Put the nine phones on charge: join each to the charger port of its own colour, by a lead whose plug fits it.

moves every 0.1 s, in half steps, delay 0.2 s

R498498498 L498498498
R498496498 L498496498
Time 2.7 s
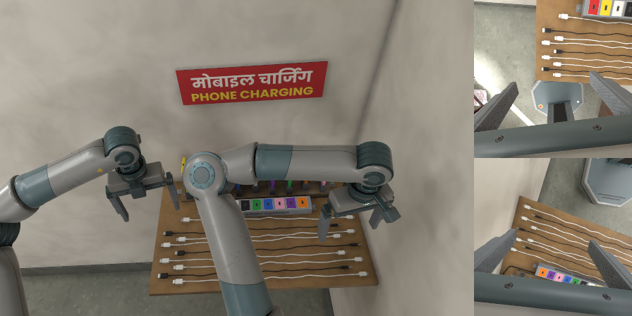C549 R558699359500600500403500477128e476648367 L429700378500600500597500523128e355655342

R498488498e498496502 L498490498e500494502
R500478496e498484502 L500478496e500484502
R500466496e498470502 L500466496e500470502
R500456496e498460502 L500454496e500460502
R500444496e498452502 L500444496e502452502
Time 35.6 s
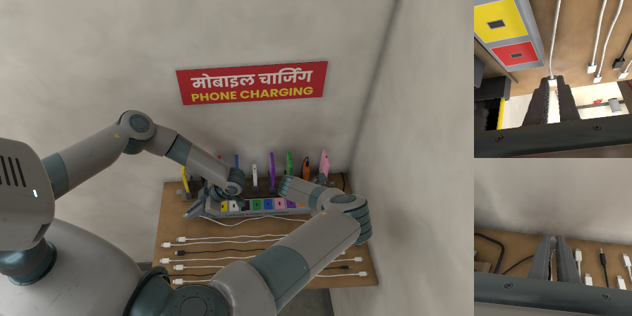C549 R583761415579562501500501400011e555666349 L442764416438579503498502400015e414659423

R429400521504500550500e535422476 L625448486504500452500
R425406525504498548500 L637454484504500452500
R423414529504498548500 L643462484504500452500
R420420532504498548500 L647468485504500452500e521486489
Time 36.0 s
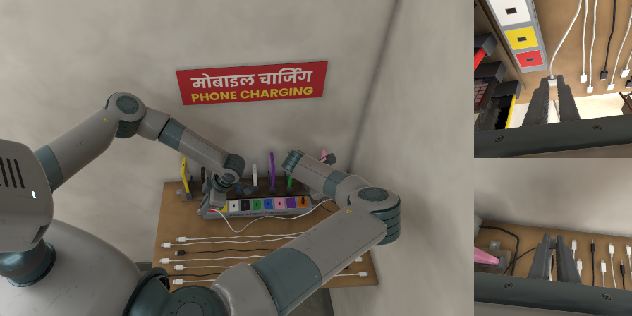C549 R573745417560580503500503400011e562653343 L459755414461592505499505400015e413650425

R420430536504498548500 L647476487504500452500e527494485
R418436542504498548500 L649480491504500450500e525502485
R414446544504498548500 L648488495504500450500e525516483
R414452548504498548500 L646492497502500450500e523524483
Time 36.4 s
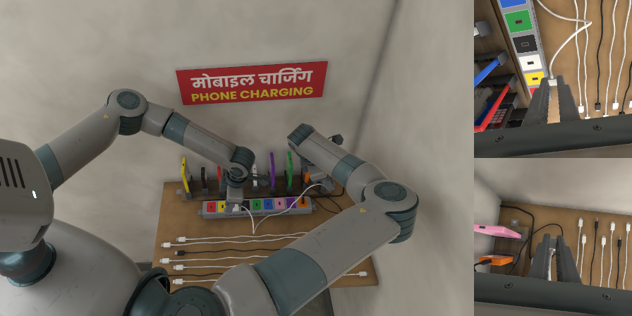C549 R561732423536593505500505400011e564647342 L484750412486599507501507400015e417648423

R412460548504498548500 L636500504502498450500e513532487
R414468550504498548500 L628504508502498448500e506538490
R414478550504498548500 L613510515502500448500
R414486550504498550500 L601512519502500448500
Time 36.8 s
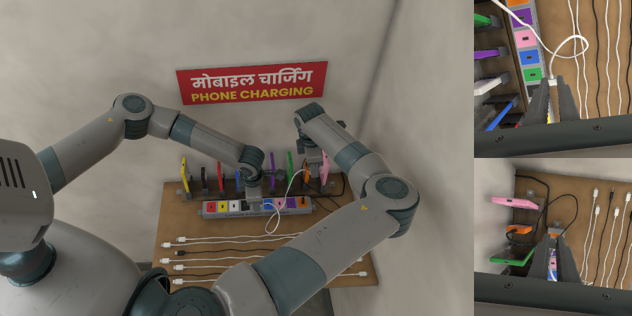C549 R547725430510599507500507400011e562646345 L507749412513599508504508400015e420652420

R416494548504498550500 L585516526502500448500
R420500546504498550500 L571522529502500448500
R426506545504500548500 L555526534502500450500
R432512541504500548500 L540528536502500450500
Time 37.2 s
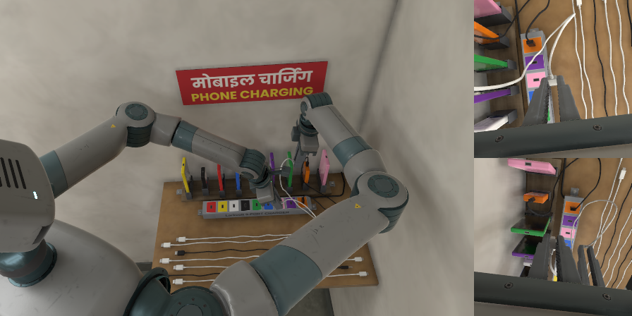C549 R533723439482598508499508400011e558651349 L525751415540591509506507400015e418660420

R442516535502500546500 L524528537502500452500
R453518532502498542500 L513528533502500456500e440584499
R465518526503498532500 L503526528502500464500e452576494
R475518523503498522500 L499522524501500474500e466556492
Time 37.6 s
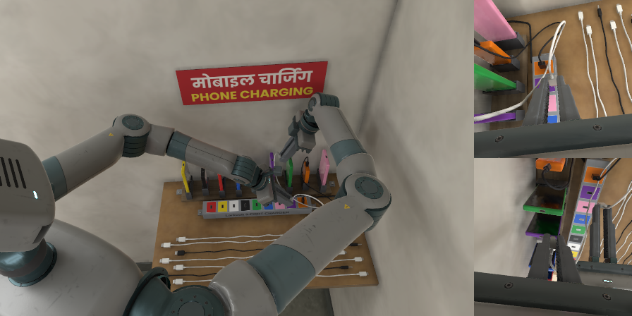C549 R523725446456589509497508400011e553660355 L532756421563577510508507401015e409673421

R483514515501500512500 L497516516501500484500
R492510510 L498512510
L498506504
hold
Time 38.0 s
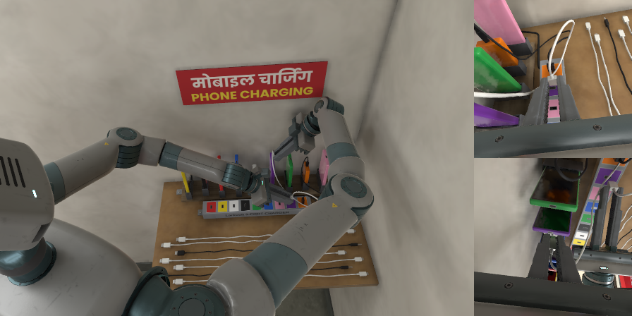C549 R519728450444583509497509400011e548663358 L532759425573567510508506401015e404681420

hold
hold
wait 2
L496496498
L494496496
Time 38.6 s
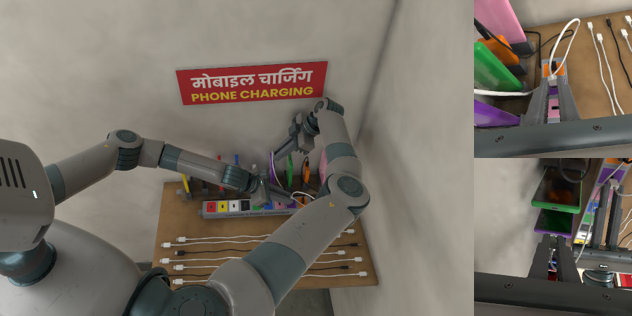C549 R519729450444582509497509400011e547664359 L533760426574567510509506401015e404681420

hold
hold
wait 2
R496502500496498500500 L498504500496502500500
R494506502494496502500 L500508502
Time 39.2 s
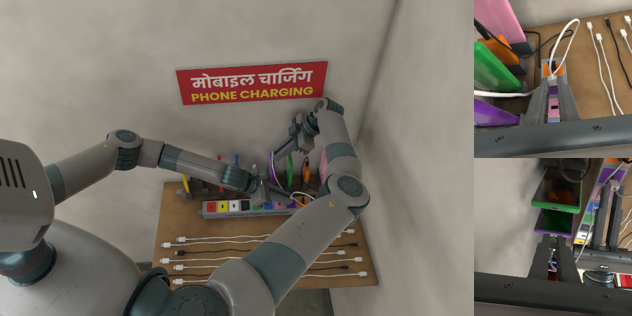C549 R519729450444582509497509400011e547664359 L532760425574567510509506401015e404681420

R492508502494496500500 L500510504496504500500
R492510500 L498512502
R496514498 L496514500
R498518496 L494518496
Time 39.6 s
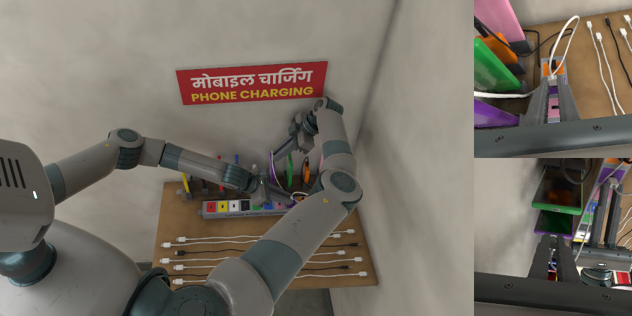C549 R519730451444582506499506400011e544664362 L533762427574567508507504400015e406680420

L494516496
hold
L494516496
hold
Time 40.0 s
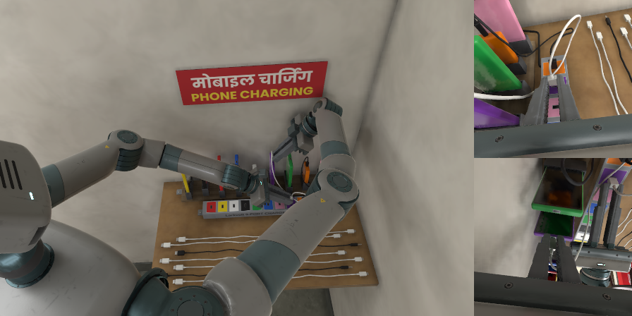C549 R518731451444582507499507400011e543664363 L533762426575565508507505400015e405681420

R498512496
hold
hold
L496508496
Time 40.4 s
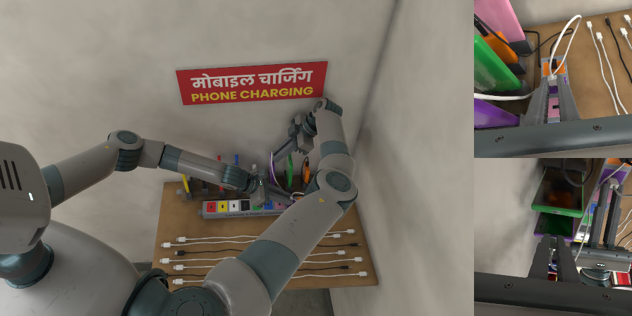C549 R518732451443582506499507400011e542664363 L533762426575565508507504400015e405681420

L496500496
L496496494
L494492494
hold
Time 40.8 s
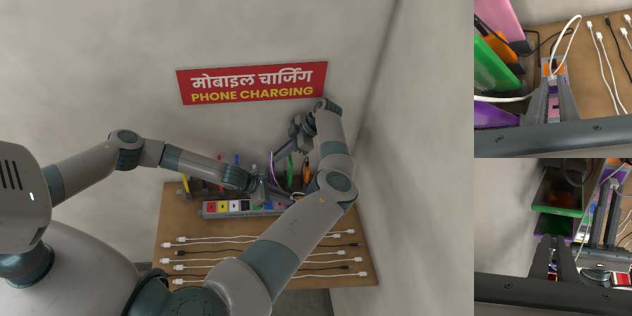C549 R519732451443582506499507400011e542665363 L533762426575566508507504400015e405681420

hold
L496498496
L496506496
L496514496
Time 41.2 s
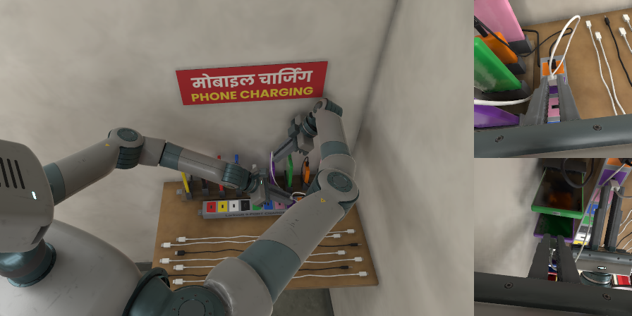C549 R519732451444582506499506400011e543665363 L532762426574567508507504400015e405680420

L496518498
L496516498
hold
hold
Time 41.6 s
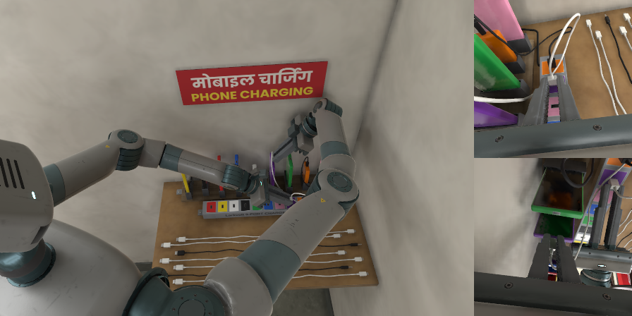C549 R519732451444582506499507400011e543665363 L532763426575566508507504400015e405681420

hold
R500510496 L496516498
R500516496 L494522498
R498520496 L494528498
R498524496 L494534498
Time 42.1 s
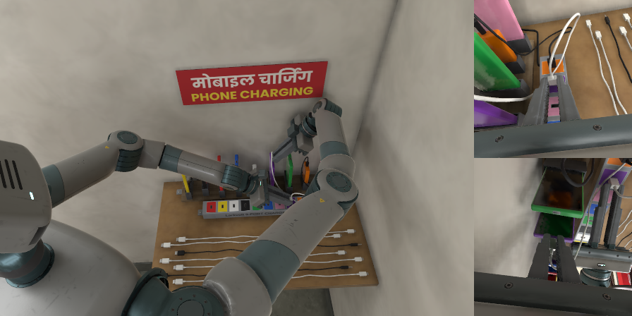C549 R519732451444582506499507400011e542665363 L532763426575566508507504400015e405682419

R500524496
hold
hold
hold
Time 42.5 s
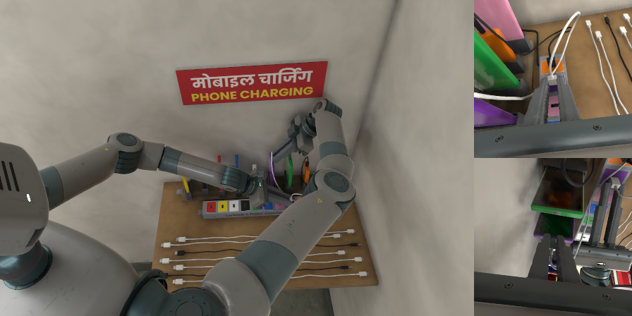C549 R518732451443582507498507400011e541665364 L532764426576564508506504400015e405683419

hold
L494524496
R498518496 L494516496
R498508496 L494506496
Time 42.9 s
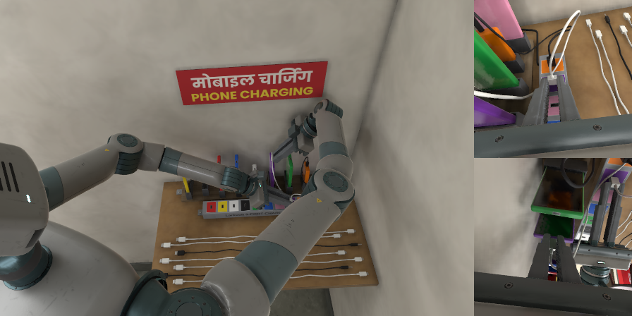C549 R519732451443582507498507400011e541665364 L532765426576565508507504400015e405683419

R498500496e502490502 L496498496
R498496496 L496492496
R498494496 L496490496
hold
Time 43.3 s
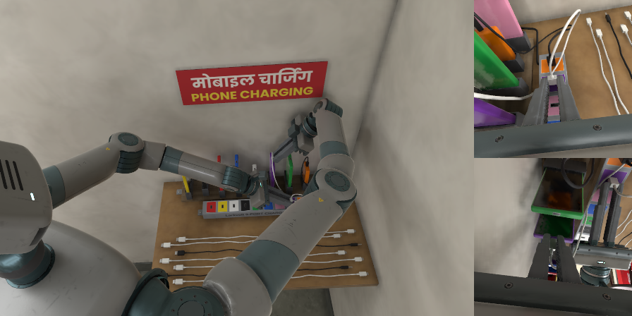C549 R519732451443582506499506400011e542664363 L533765426574566507507504400015e406682419

hold
hold
hold
R494496496 L494494496
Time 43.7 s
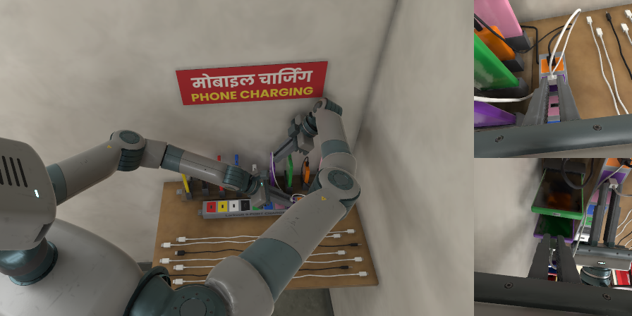C549 R519732451444583505499506400011e543663363 L533765426573567508507504400015e406681419

R494498496500500500517 L496496496500500498517
hold
hold
hold
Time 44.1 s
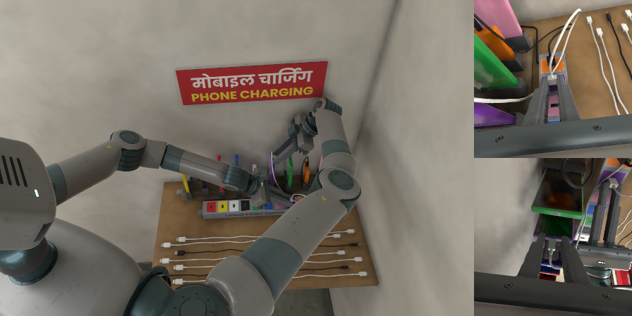C549 R519732451444583506499506400028e543663363 L533764426574567508507504400032e406681419

R498498496 L494500500
R504492492 L490488498
R509480484 L484474495
R517468471500500496500 L474454491500500504500
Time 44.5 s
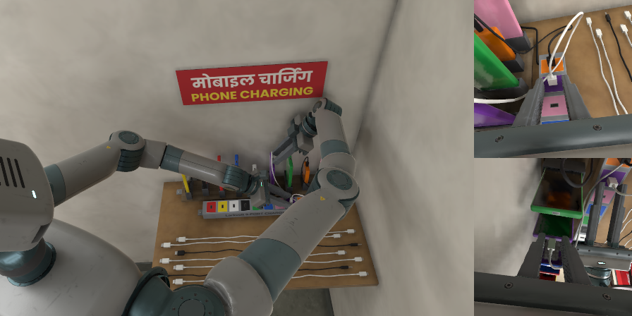C549 R519732451444583505499506400028e543663363 L532764426574567507507504400032e405681419

R522460457500500490500 L464440488500500510500e483444531
R528462447501500482500 L459436486499500518500e494422534
R529466443501500474500 L453442484499500526500e507404532
R527476437499500468500 L445450479499500532500e515398527
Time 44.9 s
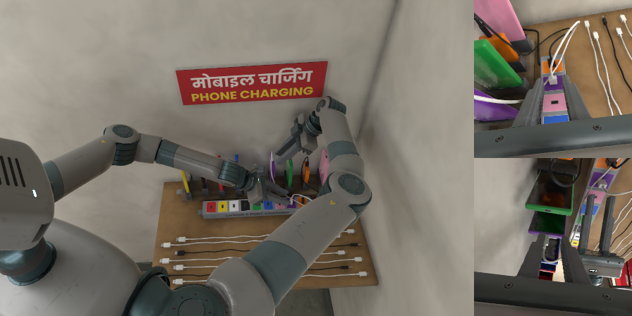C549 R522728446447584506499506400028e548662359 L529757425572569508507504400032e402678422

R527480435500500462500 L435454479498500538500
R529488431500500458500 L423460475498500542500
R533496429500500456500 L413466470496500546500
R537506428500502454500 L403472466496500548500
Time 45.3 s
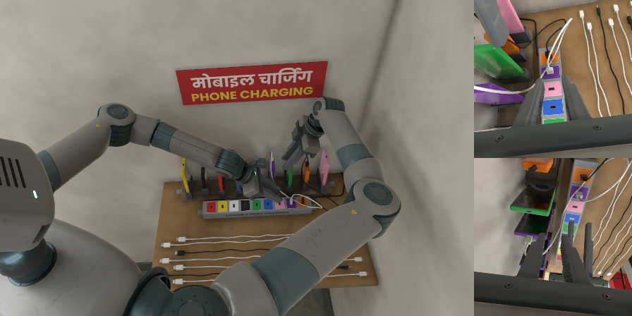C549 R528724435466594506500507400028e560654346 L519748422557582507507505400032e403659428

R541512430498502452500e526468465 L394480463496500548500
R545520432498500452500 L386488461498500548500
R547528436498500452500 L380496459498500550500e512450499
R549536440498500452500 L374502458496500550500e514460497
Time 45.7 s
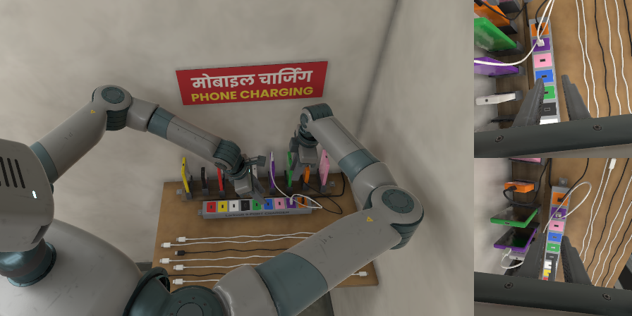C549 R535726424492599507501507400028e566649338 L503745417534594506506504400032e404646430

R553542444498500450500 L372508458496500550500e516468495
R558546449498500450500 L368514458496500550500e514480495
R562550453498500450500 L366520458496500550500e512490495
R566556455498502450500 L368526460496500550500e516502493
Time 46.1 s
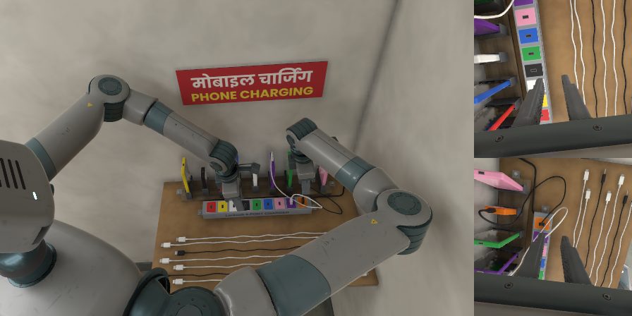C549 R544732415520598506502506400028e568649336 L483746410507600504505504400032e405640429

R568560459498502450500 L370530460496500550500
R570566463498500450500 L374538460496500550500
R574570465498500452500 L380542463496500550500
R577572469498500452500 L387546467496500548500
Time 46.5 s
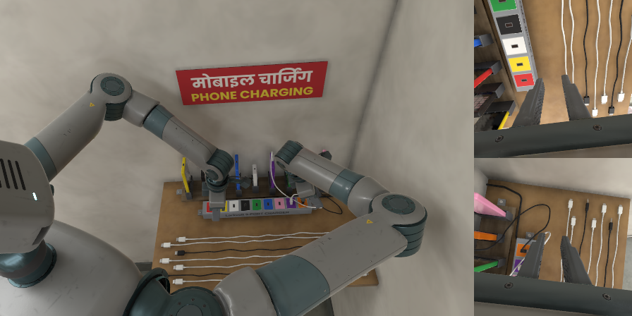C549 R556742408546589505503504400028e567653337 L462750404480598502504503400032e407640429

R579576472498502450500e469558529 L397550469496500548500
R581578476498502450500e463564532 L407554474496500548500
R579578478498502450500e458568534 L421558478496500548500e538584466
R573572479498500456500 L441556485496500542500e532600465
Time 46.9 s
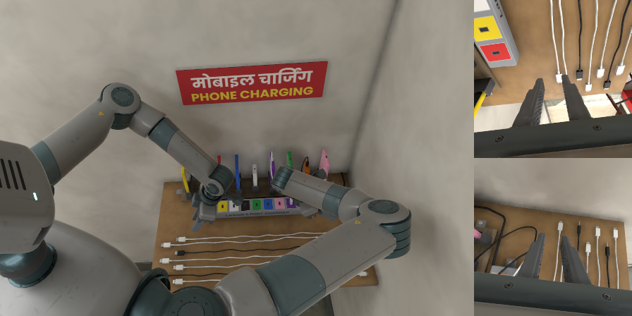C549 R569755404568573504503502400028e563662340 L445759399455589500503502400032e412648426

R563562483498500462500 L456550488498500536500e528594465
R547544488499500472500 L472538493499500526500
R530530491499500480500 L484526495499500518500
L492514498500500510500
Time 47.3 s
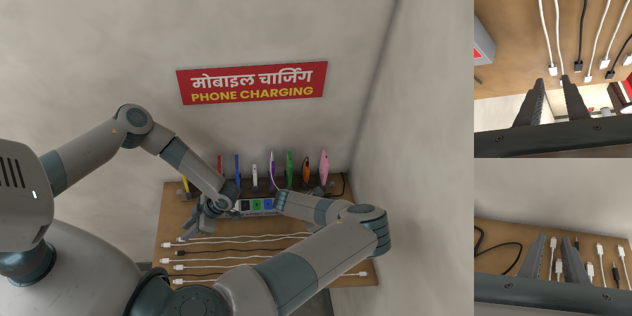C549 R580766401583556502503500400028e557672344 L437767397436577498503500400032e417663421

hold
R500498498
hold
hold
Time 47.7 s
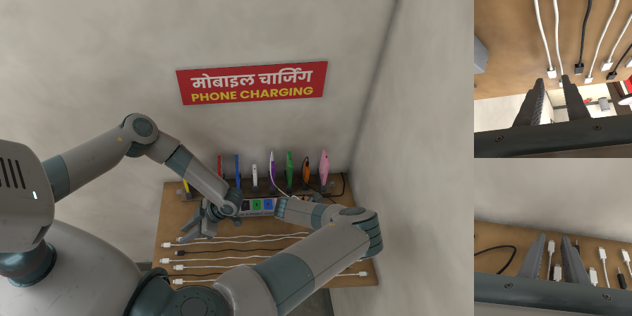C549 R583769401586552502503500400028e555675345 L436769397433574498503500400032e418666419

L498498500
hold
R500498498 L498498502
hold
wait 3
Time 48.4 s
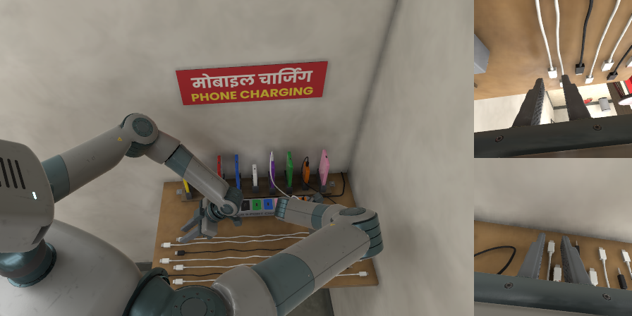C549 R583769400585552502503500400028e555675345 L436769397433574498503500400032e418666419

R502508500500500498491 L494512498500502500491e490520498
R504518500 L490522498e482538497
R506526500 L486530495e482544495
R502522500 L488526497
R500516498 L492518498
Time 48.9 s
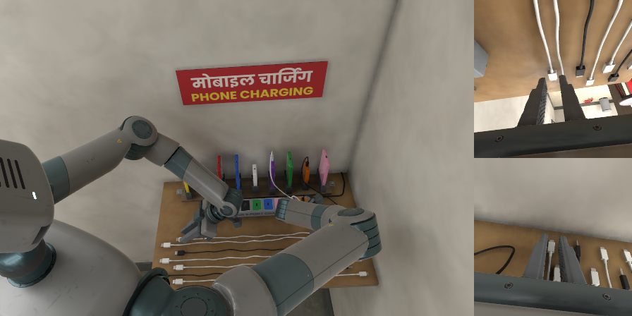C549 R584771401586551502503500400019e554677345 L435772397433574498503500400023e416670418

R498508498
hold
hold
R498498500
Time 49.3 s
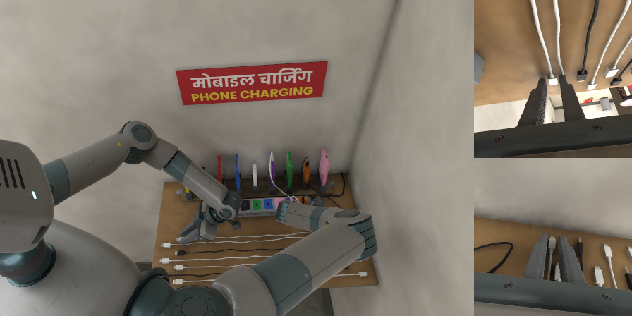C549 R584774400586551502503500400019e553678345 L435774397433574498502500400023e416672418

R498498500500498500481 L496504500500500498477
hold
hold
hold
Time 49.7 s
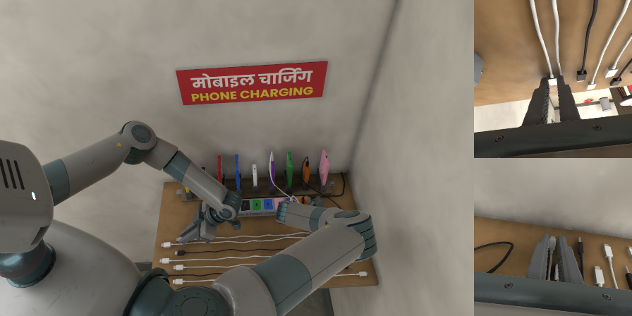C549 R584774401586551503503500400012e553678345 L435774396433574498502499400015e416672418

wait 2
R496484500500500496500 L498492500502500502500
R492468500502502494500 L500476500502500504500
R486438505514508497500 L506454500502500498500
R481416511526516505500 L512434501503500486500
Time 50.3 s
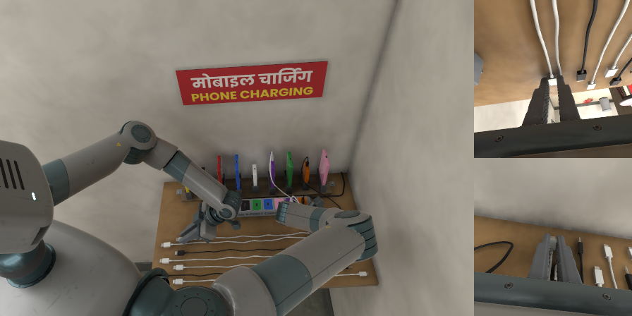C549 R584772401586550503504500400011e553678345 L435773397432574498503500400015e416672418

R477404517542526512500 L524430499503500472500
R477404523553532516500e531454481 L534434500504500464500
R477410529559536517500e525462485 L548442500504500462500
R480414533561538515500 L560448503504500462500
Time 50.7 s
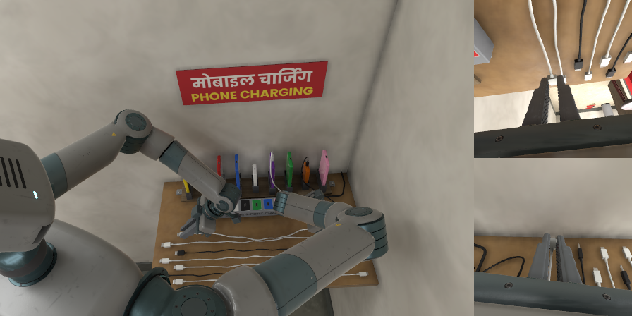C549 R581759403584554503491519402011e558671342 L438763397441581500502501400015e412662423

R484420537561540515500 L572454503504500462500e487452515
R488424540561542515500 L580460506504500462500e489460512
R492426542561544515500 L590466506504500462500e494466508
R494430542559544515500 L596470508504500462500e498478504
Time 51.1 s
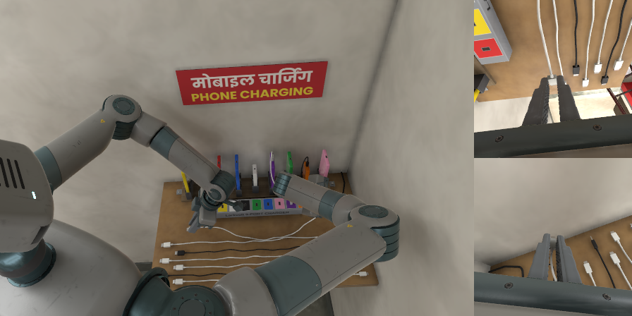C549 R578746409580560505468549419011e562666340 L450755398460591502503503400015e409653427

R496434544559546515500 L602474511504500462500e504486500
R496440546557546515500 L608478513504500462500e506492498
R498446548557548515500 L611482515504500462500e508498496
R496450548555548515500 L611484517504500462500e506502496
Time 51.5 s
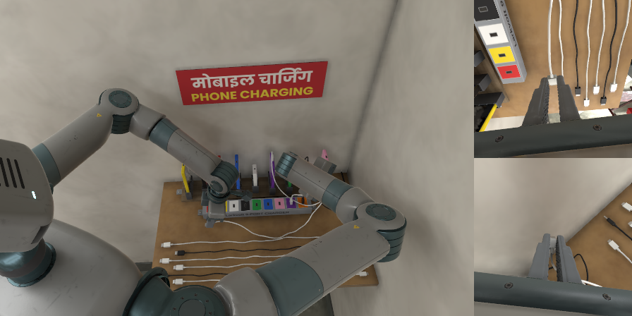C549 R578735416575565506445568451011e562664339 L466751399479598504503505400015e409650427

R496456548555548515500 L611488521504502462500e508510494
R494460548555548515500 L609492523504502462500e506516494
R492464550555550515500 L605496523504502462500e506520494
R490468550553550516500 L603498525504500460500e500526496
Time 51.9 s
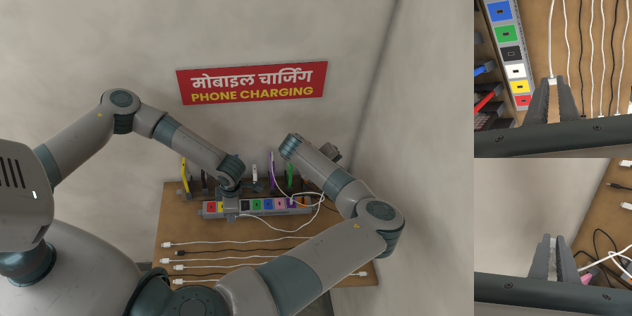C549 R578728424571570507431571490011e561664342 L485749403500600506504506400015e411650426

R488474548551552516500 L597500526502500460500e496528498
R486480545551552516500 L591504530502500460500
R480486543551554516500 L583506532504500462500
R478490541549554516500 L575510533504500462500
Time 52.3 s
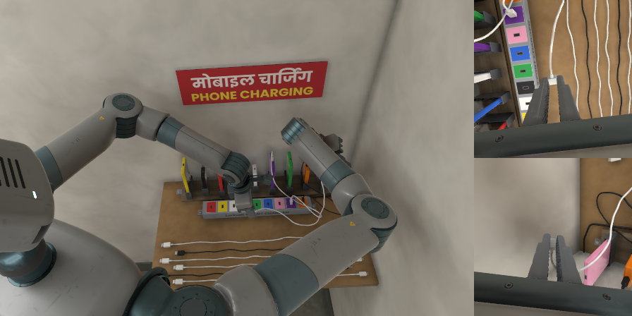C549 R576724433566575508427561532011e557666346 L501749407521598507505506400015e411654426

R474492541549554516500 L566512535504500460500
R472496539547556518500 L558514535502500460500
R468502539547556518500 L548518536502500460500
R466504537545558518500 L540518536502500462500
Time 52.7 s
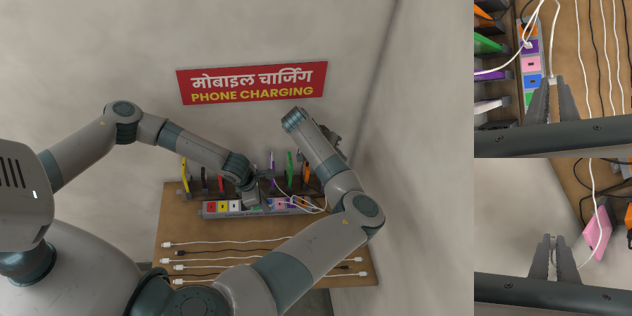C549 R573723440561579509438540567011e553670350 L514751413541591509506507400015e408661426

R466510535545558518500e465518530 L530520535504500462500
R467512531543558518500e465520528 L522520535504500462500
R471512527541556516500 L515520531502500464500
R473512525537552516500 L509520526502500466500
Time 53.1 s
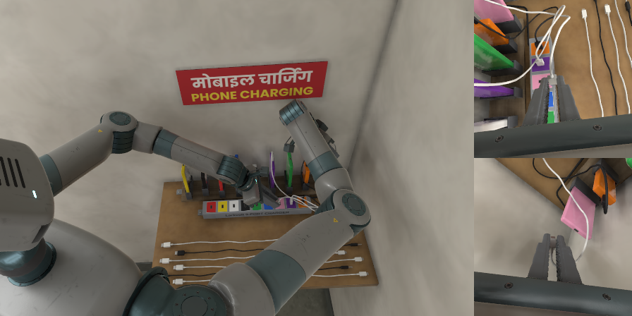C549 R568724446556582510462515591011e547673355 L520755419559580510508506400015e401671426

R479512519531544513500 L505516522501500470500
R483512517524534511500 L499516518501500476500e468548489
R487512513516520507500 L499512514
R491510514508510502500 L497512512
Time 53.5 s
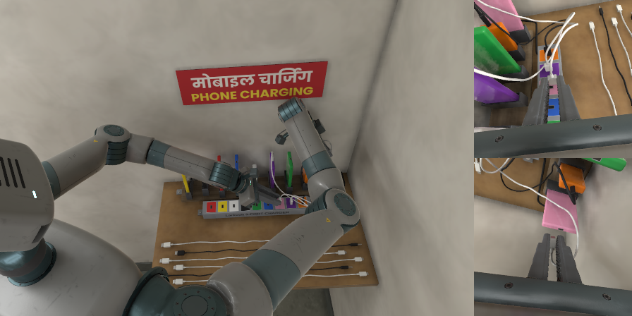C549 R564727449551585511487494599011e543677357 L522758424572569510509506401015e393682424

L498508508
R496502504
hold
hold
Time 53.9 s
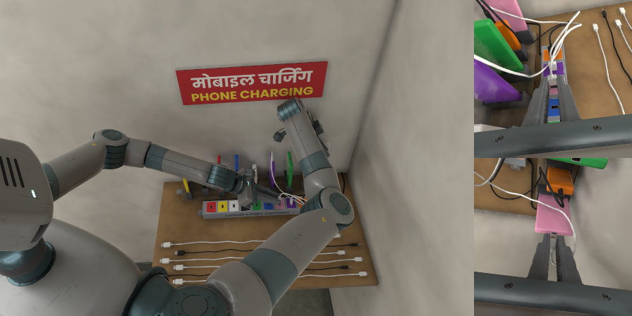C549 R564729452551585512492491599011e541677359 L522760425574567510509505401015e392683423

hold
hold
hold
L498498496
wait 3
R496502498496502500500 L496504498500502500500
